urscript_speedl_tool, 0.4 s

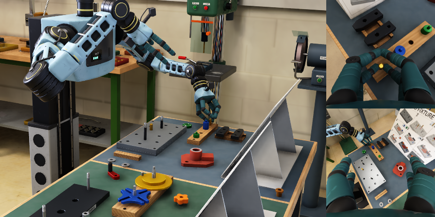R -11 275 1575, 59 65 47, 54 11 -83, 112, tips 19 -66 131, 19 66 131, -19 66 131, -19 -66 131. L 219 601 1881, 31 74 -59, -89 0 -46, 0, tips 19 5 130, 19 -5 130, -19 -10 131, -19 12 131. Base. Camera 655, 1 29 96, 100 -3 0

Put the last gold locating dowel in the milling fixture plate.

speedl(in_tool([0.000, 0.000, 0.000, 0.00, 0.00, 0.00]), a=5) # right
rq_move(0) # right
set_thumb([0.000, 0.000, 0.000]) # right
set_index([0.000, 0.000, 0.000]) # right
set_middle([0.000, 0.000, 0.000]) # right
set_ring([0.000, 0.000, 0.000]) # right
speedl(in_tool([0.027, 0.000, -0.031, 0.00, 0.00, 0.00]), a=5) # left
rq_move(255) # left
set_thumb([0.000, 0.000, 0.000]) # left
set_index([0.000, 0.000, 0.000]) # left
set_middle([0.000, 0.000, 0.000]) # left
set_ring([0.000, 0.000, 0.000]) # left
set_base([0.000, 0.000, 0.000])
